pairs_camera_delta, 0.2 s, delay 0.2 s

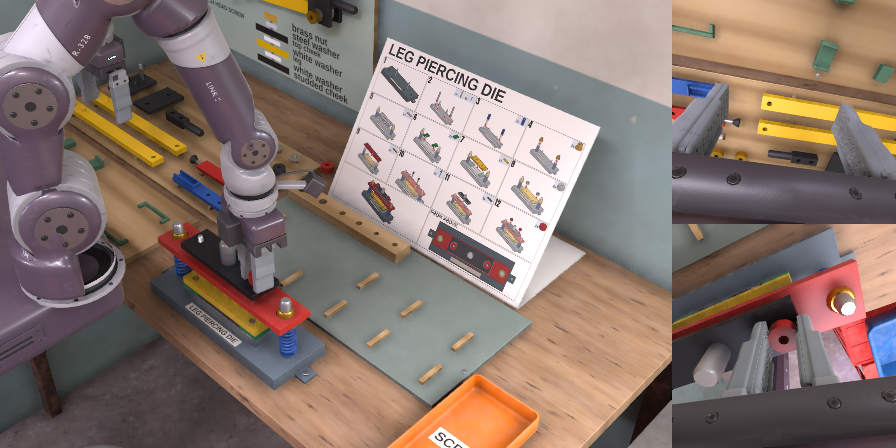R -110 71 1231, 0 79 61, 54 51 -67, 25. L -402 -210 1549, 1 79 62, -71 -43 56, 94. Base. Camera 934, 0 -79 -61

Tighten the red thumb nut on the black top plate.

R: position x=+0 y=-1 z=+0 rotation rx=-0.1 ry=-16.2 rz=-12.5 grip=+15 | L: position x=+0 y=+0 z=+0 rotation rx=+0.0 ry=+0.0 rz=+0.0 | base forward=+0 left=+0 turn_left=+0.0
